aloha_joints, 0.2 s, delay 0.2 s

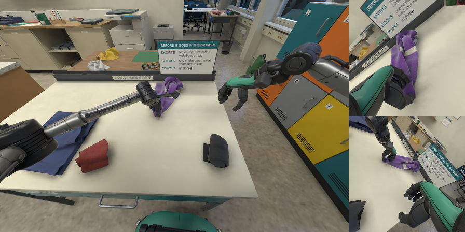R joints 77 59 -57 111 78 -69 6, 533 -162 930, 0 -1 -100, 75 67 -1, 44, tips 15 17 124, 21 76 126, 4 76 126, -13 77 122, -27 79 109. L joints 71 41 -70 99 34 -76 66, 600 142 799, 0 0 -100, -99 -15 0, 29, tips 15 -24 124, 21 -69 125, 4 -68 125, -13 -68 122, -27 -70 109. Torso joints 187. Base. Head 6 36. Camera 172 8 1232, 68 8 -73, 10 -100 -2
[1.244, 0.711, -1.219, 1.734, 0.601, -1.333, 1.154, 0.31, 0.015, -0.024, 0.124, 0.021, -0.069, 0.125, 0.004, -0.068, 0.125, -0.013, -0.068, 0.122, -0.027, -0.070, 0.109, 1.350, 1.024, -1.003, 1.938, 1.370, -1.200, 0.109, 0.45, 0.015, 0.017, 0.124, 0.021, 0.076, 0.126, 0.004, 0.076, 0.126, -0.013, 0.077, 0.122, -0.027, 0.079, 0.109, 0.187, 0.000, 0.000, 0.000, 0.099, 0.620]

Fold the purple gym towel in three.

[1.239, 0.712, -1.221, 1.728, 0.605, -1.329, 1.151, 0.07, 0.015, -0.029, 0.124, 0.021, -0.062, 0.125, 0.004, -0.060, 0.125, -0.013, -0.060, 0.122, -0.027, -0.062, 0.109, 1.351, 1.023, -1.003, 1.936, 1.370, -1.201, 0.109, 0.46, 0.015, 0.017, 0.124, 0.021, 0.076, 0.126, 0.004, 0.076, 0.126, -0.013, 0.077, 0.122, -0.027, 0.079, 0.109, 0.187, 0.000, 0.000, -0.001, 0.097, 0.621]
